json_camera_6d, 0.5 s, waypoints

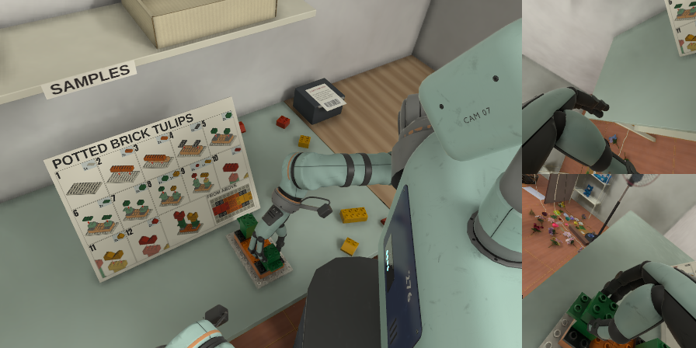R 20 172 906, 6 78 62, -86 35 -37, 26, tips 13 20 104, 20 58 105, 5 58 105. L -163 287 559, -4 66 75, 99 14 -8, 81, tips 13 10 103, 18 -89 104, 3 -90 105. Base. Camera 1630, 4 -66 -75
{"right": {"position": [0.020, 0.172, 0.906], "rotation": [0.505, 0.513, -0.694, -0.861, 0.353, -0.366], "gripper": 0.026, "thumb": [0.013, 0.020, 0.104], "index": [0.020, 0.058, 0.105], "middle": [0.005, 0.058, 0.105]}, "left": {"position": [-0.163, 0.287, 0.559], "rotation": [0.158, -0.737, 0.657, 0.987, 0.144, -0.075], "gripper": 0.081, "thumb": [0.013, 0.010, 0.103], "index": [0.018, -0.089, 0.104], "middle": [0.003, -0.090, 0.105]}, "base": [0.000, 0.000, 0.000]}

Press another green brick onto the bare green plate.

{"right": {"position": [0.021, 0.181, 0.915], "rotation": [0.505, 0.513, -0.694, -0.861, 0.353, -0.366], "gripper": 0.010, "thumb": [0.016, 0.053, 0.090], "index": [0.018, 0.041, 0.099], "middle": [0.004, 0.044, 0.099]}, "left": {"position": [-0.163, 0.287, 0.559], "rotation": [0.157, -0.737, 0.657, 0.987, 0.143, -0.076], "gripper": 0.081, "thumb": [0.013, 0.010, 0.103], "index": [0.018, -0.089, 0.104], "middle": [0.003, -0.090, 0.105]}, "base": [0.000, 0.000, 0.000]}
